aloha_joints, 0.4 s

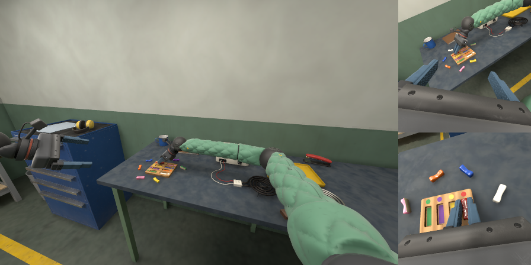R joints 76 49 -79 94 -98 45 -2, 942 -198 880, 50 51 -70, 71 -70 0, 13. L joints 52 38 -26 118 87 -73 144, 735 107 1123, 31 -83 -46, -91 -12 -40, 110. Torso joints 566. Camera 145 -46 1366, 82 -46 -34, -49 -87 0
[0.913, 0.660, -0.446, 2.060, 1.524, -1.279, 2.514, 1.00, 1.332, 0.852, -1.382, 1.640, -1.711, 0.786, -0.034, 0.12, 0.566]

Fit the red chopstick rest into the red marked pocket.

[0.913, 0.660, -0.446, 2.060, 1.524, -1.278, 2.514, 1.00, 1.333, 0.851, -1.384, 1.641, -1.713, 0.792, -0.033, 0.09, 0.566]
